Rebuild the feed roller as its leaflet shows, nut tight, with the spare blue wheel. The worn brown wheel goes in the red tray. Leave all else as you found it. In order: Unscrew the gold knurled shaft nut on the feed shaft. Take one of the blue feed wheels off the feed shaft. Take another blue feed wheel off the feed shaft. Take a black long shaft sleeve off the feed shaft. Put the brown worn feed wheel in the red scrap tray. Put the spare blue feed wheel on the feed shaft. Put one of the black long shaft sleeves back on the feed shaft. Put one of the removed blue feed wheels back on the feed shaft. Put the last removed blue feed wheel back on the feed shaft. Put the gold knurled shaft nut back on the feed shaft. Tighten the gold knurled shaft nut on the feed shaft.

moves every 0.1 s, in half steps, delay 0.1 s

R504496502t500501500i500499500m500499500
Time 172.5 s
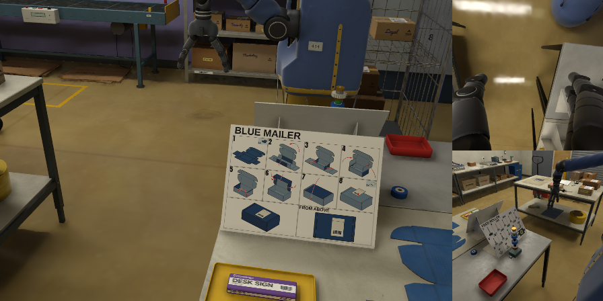C528 R483623659500600500599500488152t500408677i515590678m485590678e465514766

R500492504500504500500t500509500i500491500m500491500
R496486509500512500500t500512500i500488500m500488500
R490480515500520500500t500511500i500489500m500489500
R487480522500528500500t500509499i500490499m500490499e498498521
R485482526500534500500t500507499i500489499m500489499e510484525
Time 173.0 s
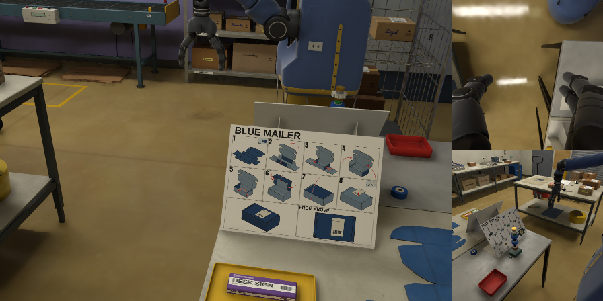C528 R481620661500600500598500478134t500421677i515577679m485577679e465514768

R483482525500536500500t500506500i500489500m500489500e510484525
R483482525501536503500t500506500i500488500m500488500
R480484526500534500500t500507500i500488500m500488500
R480488526500534500500t500508500i500488500m500488500e495504524
R480486526500536500500t500508500i500488500m500488500e511488523
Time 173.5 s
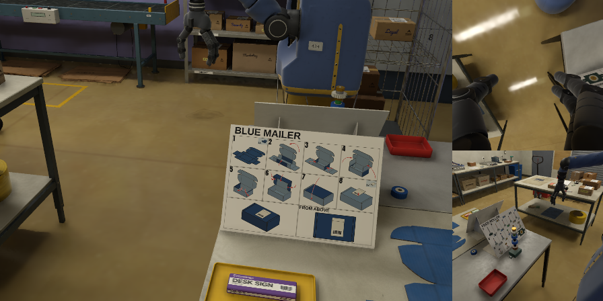C528 R476617667501600500586499449106t500431677i515560678m485560678e466512776

R485484526502536501500t500509500i500488500m500488500e514484521
R485484526502534501500t500509500i500488500m500488500e501498521
R483490525502534501500t500509500i500488500m500488500e490508520
R481492524499534502500t500509500i500488500m500488500
R486496520499528502500t500510500i500488500m500488500e492508516
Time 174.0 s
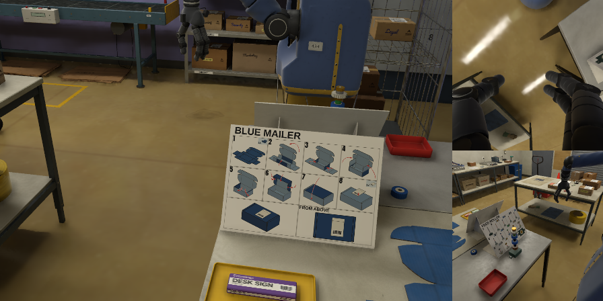C528 R471614673500600500565500424076t500444677i515542678m485542678e467511782

R492498516500520500500t500511500i500495500m500495500e502498510
R499500511502512501500t500512500i500495500m500495500e506494501
R502498505t500512500i500497500m500497500e503498499
Rt500512500
Rt500507499i500493499m500493499
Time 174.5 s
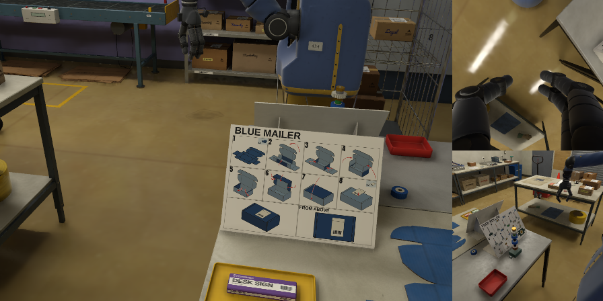C528 R469615676500600500555500416049t500461677i515533678m485533678e467510785

Rt500503500i500499500m500499500
Rt500507498i500495499m500495499
Rt500501500i500502500m500502500
R505494503
hold
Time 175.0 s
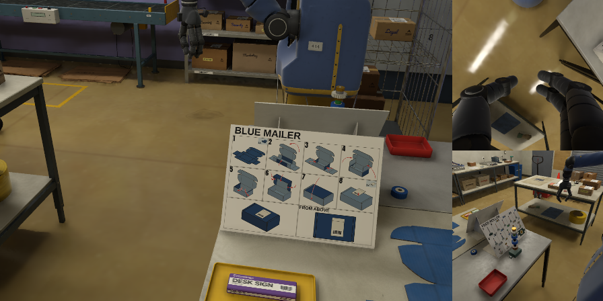C528 R469615676500600500555500416038t500469676i515529678m485529678e467510785

hold
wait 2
B500501502
B499501504
B499502505
B499502507
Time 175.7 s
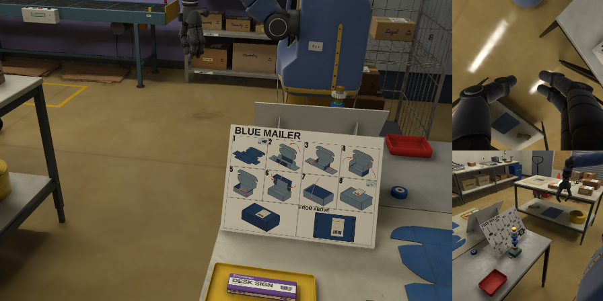C528 R470614675500600500555500417041t500467676i515531678m485531678e468510785

B499503509
B498504511
B498504513
B498504514
B498505515
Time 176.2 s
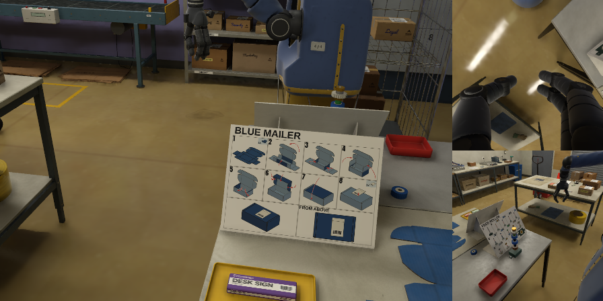C528 R476614670500600500558500419041t500467676i515531678m485531678e470510780

B497506516
B497506517
B497506518
B497506518
B497506518
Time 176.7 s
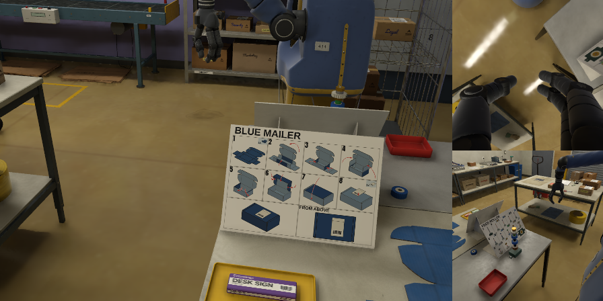C528 R487614663500600500563500422041t500467676i515531678m485531678e474510771

B497506518
B497506518
B497505518
B498505517
B498505516
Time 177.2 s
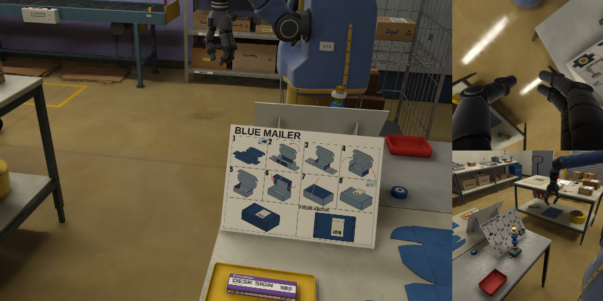C528 R499614655500600500568500426041t500467676i515531678m485531678e479510763

B498505514
B498504513
B498504511
B498503510
B499503508
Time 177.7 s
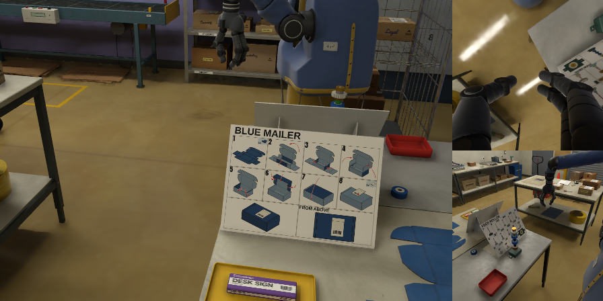C528 R509614649500600500571500430041t500467676i515531678m485531678e484510756

B499502506
B499501504
hold
hold
hold
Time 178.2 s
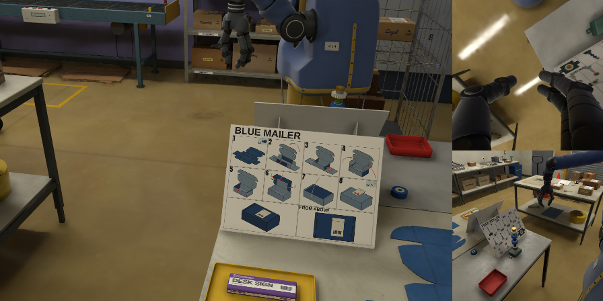C528 R512614647500600500573500431041t500467676i515531678m485531678e485510753

hold
hold
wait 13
B500500505
B500500517
B500500532
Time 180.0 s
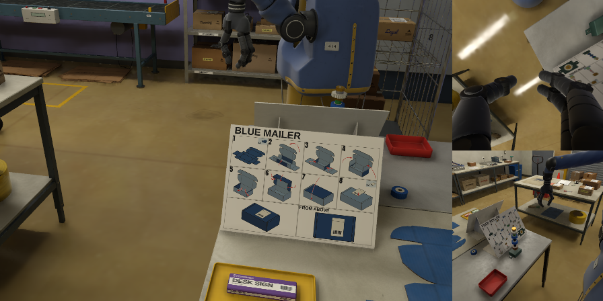C528 R514614646500600500573500432041t500467676i515531678m485531678e486510753

B500500546
B500500558
B500500567
B500500573
B500500575
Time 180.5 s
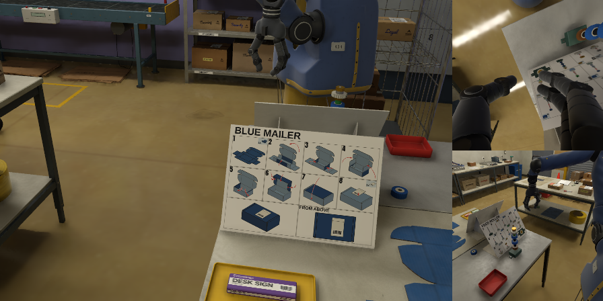C528 R546614624500600500585500447041t500467676i515531678m485531678e496510726

B500500574
B500500568
B500500560
B500500548
B500500533
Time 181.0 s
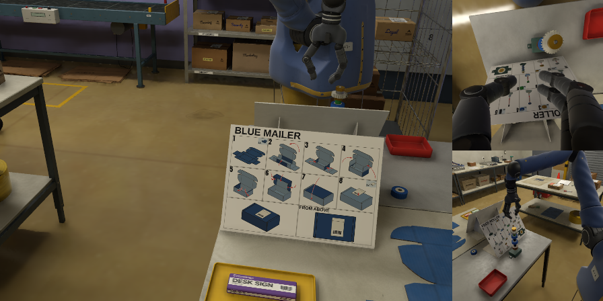C528 R592614607499600500595501469041t500467676i515531678m485531678e520510693

B500500517
hold
hold
hold
hold
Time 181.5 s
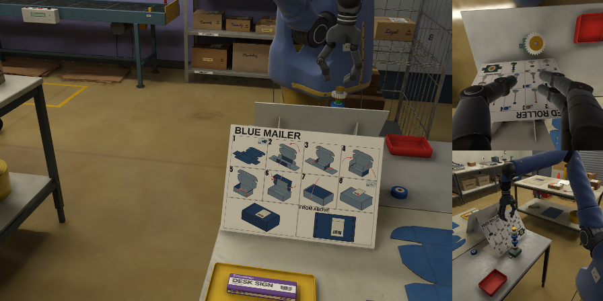C528 R600614605500600500596500474041t500467676i515531678m485531678e526510686

R507500517500492500500 B500500500
R514502534500482500500
R522504554500472500500
R527504563500466500500
R526508564500464500500
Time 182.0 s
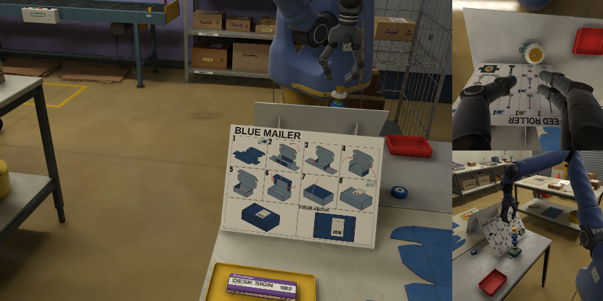C528 R603616612499600500599501488041t500467676i515531678m485531678e525510688

R523514556501468498500
R515532537501480498500
R507548517
R502550505
R501538503
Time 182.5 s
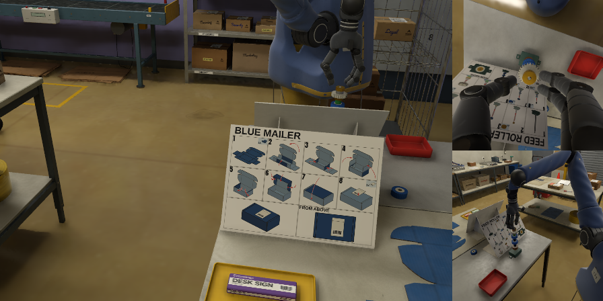C528 R608624622500600500600500507041t500467676i515531678m485531678e522512688

R502520505500498500500
hold
hold
hold
Rt500503500i500497500m500497500
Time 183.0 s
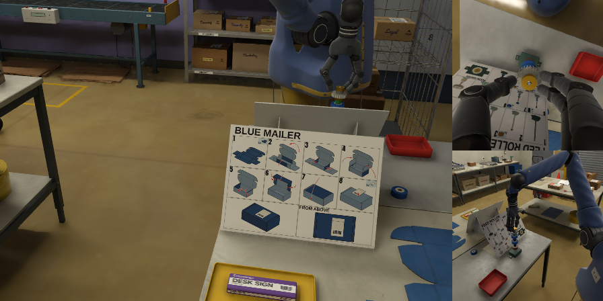C528 R608628622500600500600500508041t500467676i515531678m485531678e521514685

Rt500511500i500489500m500489500
hold
Rt500511500i500489500m500489500
Rt500501500i500500499m500499500
Rt500510495i500492496m500492496
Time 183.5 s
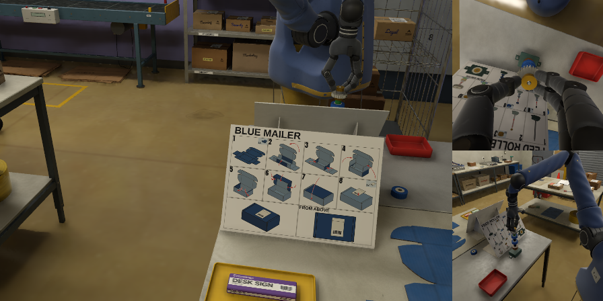C528 R608628622500600500600500508023t500477677i515522678m485523679e521515685

Rt500521489i500484493m500483492
Rt500526487i500479492m500478491
hold
R501494503500494500500t500524489
R503492504500484500500t500518493i500485496m500484495
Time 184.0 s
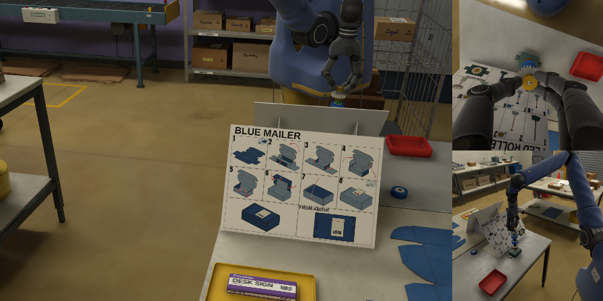C528 R608628622500600500600500508020t500479675i515521677m485522677e521515685

R503492504500470500500t500517493i500486496
R503494504500460500500t500519492i500485495
R501494503500446500500t500523490i500483493m500482493
R501494503500434500500t500525488i500481492m500480492
R503494504500426500500t500527488i500480492m500479492
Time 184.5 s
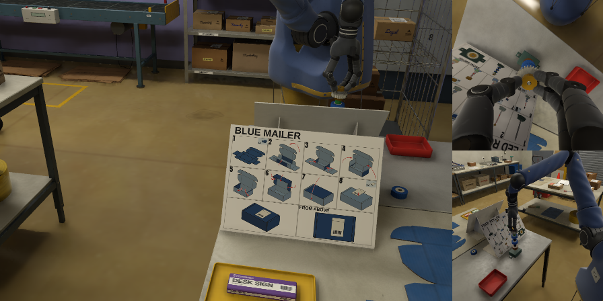C528 R608628622500600500591500541019t500479675i515520677m485521677e522513686

R503494504498424499500
R503494504498430499500t500527487
R503494504500442500500
R503494504500466500500
R503494504500488500500
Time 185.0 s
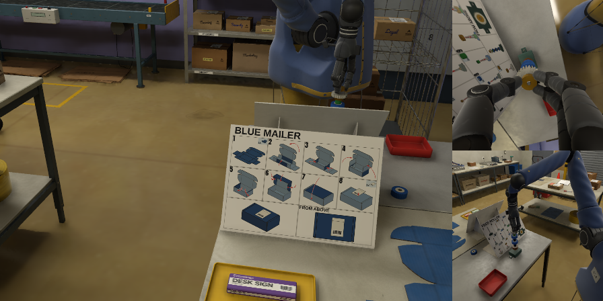C528 R608628621500600500553500585019t500479675i515519677m485521677e524510688

hold
hold
Rt500514495i500490497m500489497
R502492505t500499500i500499500m500499500
Rt500499500i500501500m500501500
Rt500498500i500503500m500503500
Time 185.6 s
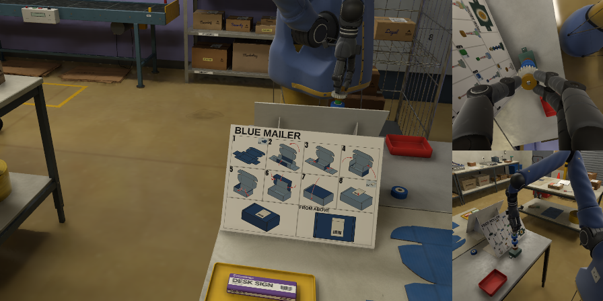C528 R608628622500600500551500586022t500476676i515520678m485521678e524510688

Rt500498499i500504499m500504499
R498496504t500496500i500506500m500506500
R482498496t500495500
R462500490i500504501e481508511
R449500504t500498501
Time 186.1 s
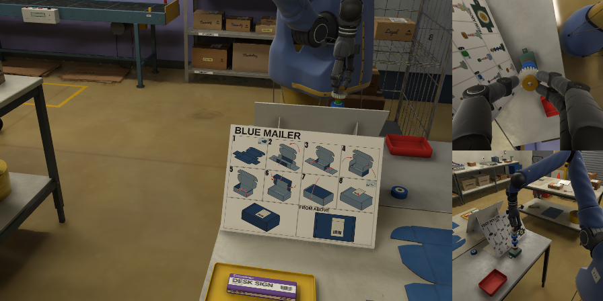C528 R606627621500600500551500586035t500471676i515526677m485531678e524510689

R452500525
R496500543i500501500m500488498
R548498547i500501500m500491498
R586496516m500498500
R592496472
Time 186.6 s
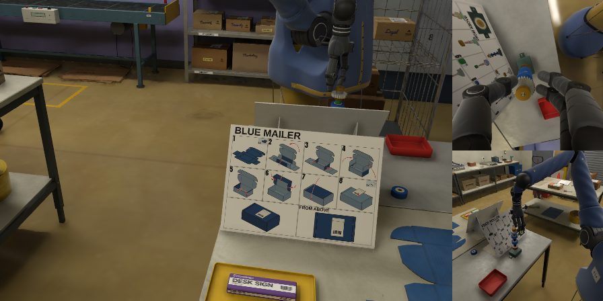C528 R606628628500600500551500586035t500470677i515528678m485527677e519511693

R564498434501498498500e545518424
R521500423t500513497m500501500e514536436
R474498453t500505499
R452496503t500501500
R441494533
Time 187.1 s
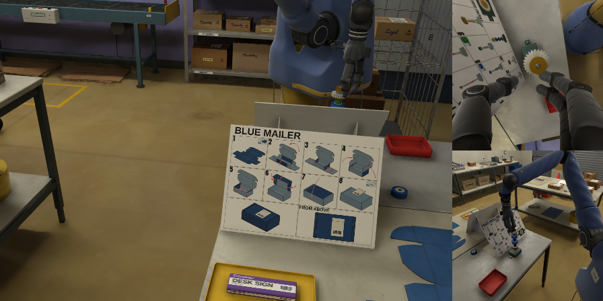C528 R613628614500600501551499586038t500471676i515535679m485528678e529512680

R437496538i500489498e451508545
R440498535i500486498e458502548
R446500536i500491499m500492499e462504544
R489500544i500498500m500486498
R543498548i500502500m500489498e504504487
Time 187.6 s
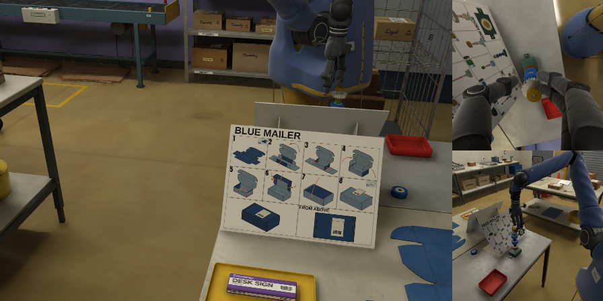C528 R599628623501600500551500586036t500470677i515526678m485532679e516515691

R581496521m500497500e539496453
R591498479m500501500
R567498442
R529498425t500512497
R484494447m500501500
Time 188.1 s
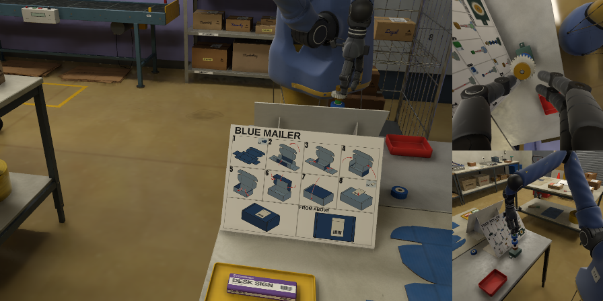C528 R615628619499600500551500586038t500468677i515528678m485528678e528511682

R455496491t500501499
R443494525t500499500
R436496535t500499501i500491499e447512543
R438498534i500486498e457502550
R442498536i500488498e459504547
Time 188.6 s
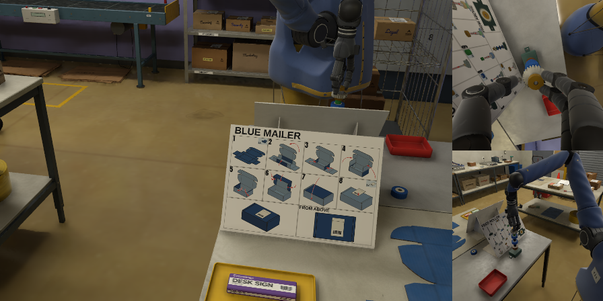C528 R605627619501600500551500586043t500470676i515532679m485538679e521514686

R479498543i500497499m500487498e476504526
R533498550i500501500m500487498e499504493
R576498527i500503501m500496500e534498459
R590498485m500500501
R572498449m500502500
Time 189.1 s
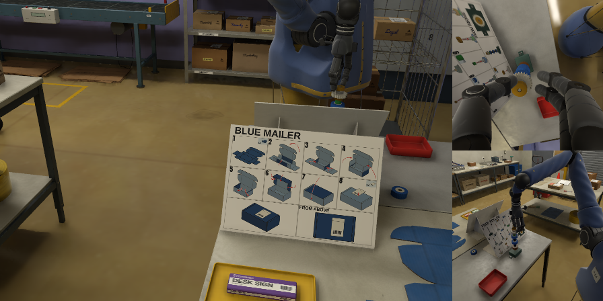C528 R608627627499600500552501586042t500462678i515528678m485526678e519514689

R537498427t500512498
R492496440t500507498m500501500
R458496481t500502499
R442494518
R436496535t500499500
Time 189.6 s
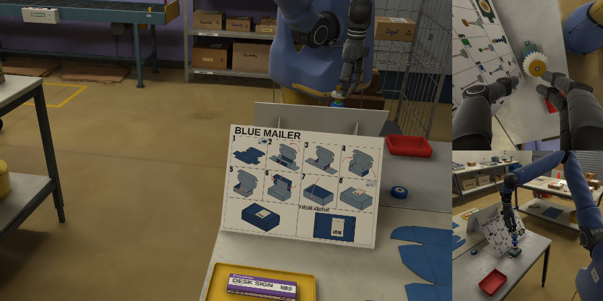C528 R611628615500600501551499586040t500471676i515538680m485529678e528512681

R437496536i500487497
R442498536i500487497
R471498539i500496499m500488498
R522498549i500501500m500487497
R568498534m500495499
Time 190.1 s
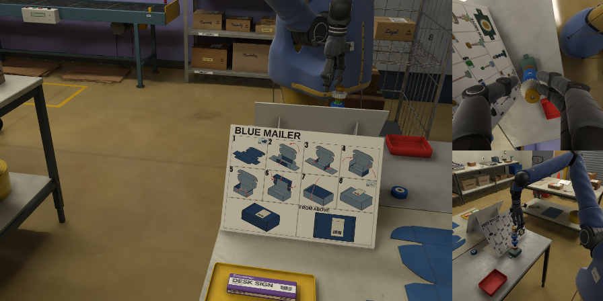C528 R600627625501600500551500586035t500470676i515526677m485530678e515517691

R589498496m500499500
R579498454m500502500
R547498428t500511498m500502500
R500496433t500510498
R462494472t500503500
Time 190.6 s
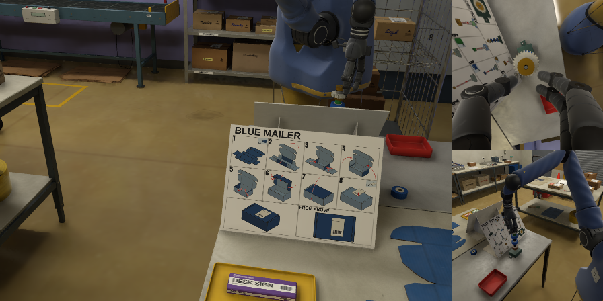C528 R616628617499600501551500586036t500469676i515528678m485528678e530511681

R452494516t500500501
R462496544
R480498544t500499500i500489498
R496498527i500491499
Ri500497500
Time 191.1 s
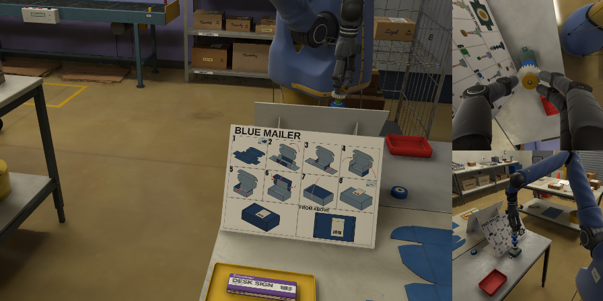C528 R608627622500600500551500586036t500470677i515529678m485529678e522514685

Ri500500501
Ri500502500
hold
hold
hold
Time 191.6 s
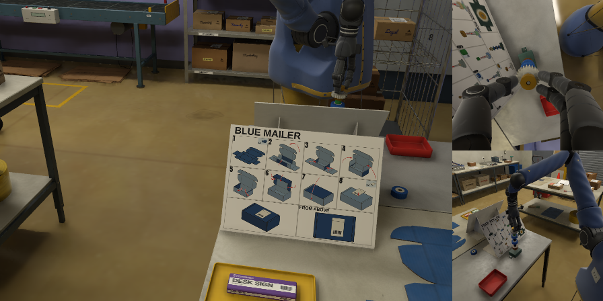C528 R608627622500600500551500586036t500470676i515528678m485529678e522514686

hold
R479496496
R460496491
R448496505
R453496526m500492499
R496498543m500487498
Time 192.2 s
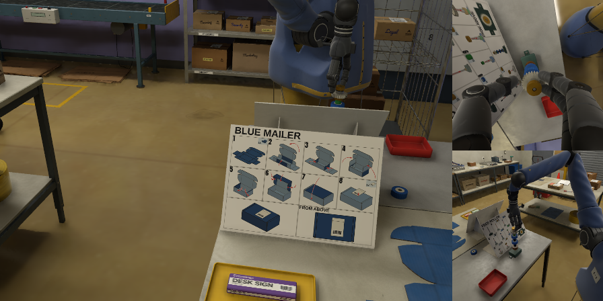C528 R602627621500600500551499586041t500470676i515529678m485539679e517516689

R548496547m500491499
R584498515m500498500
R589498475m500501500
R564498438
R525500423t500513498
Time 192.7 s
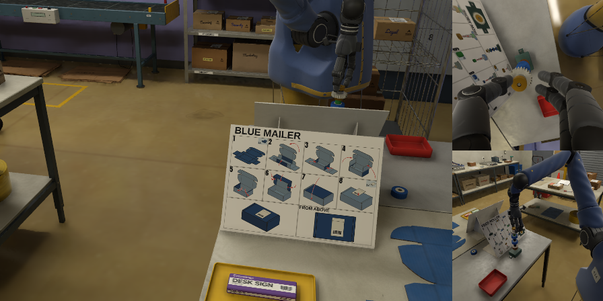C528 R611627625499600499552501586046t500459678i515529678m485527678e524512685

R480496450t500505499
R453494495t500501500
R441494529
R435496537i500490498
R438496534i500486498e449516539
